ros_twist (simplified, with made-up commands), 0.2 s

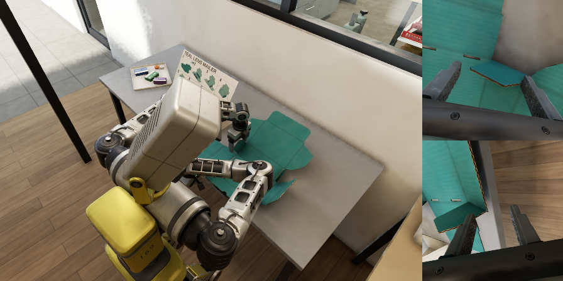R 319 92 832, 48 -1 -88, -87 3 -48, 49. L 558 80 855, 2 0 -100, 100 -4 2, 87. Base. Camera -140 -371 1791, 50 45 -74, 67 -74 0

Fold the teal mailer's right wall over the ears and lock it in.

right_twist: {linear: {x: 0.082, y: -0.005, z: 0.028}, angular: {x: -0.05, y: -0.59, z: 0.00}}
right_gripper: {position: 0.050}
left_twist: {linear: {x: -0.065, y: 0.005, z: 0.037}, angular: {x: 0.00, y: 0.00, z: 0.00}}
left_gripper: {position: 0.086}
cmd_vel: {linear: {x: 0.000, y: 0.000}, angular: {z: 0.00}}
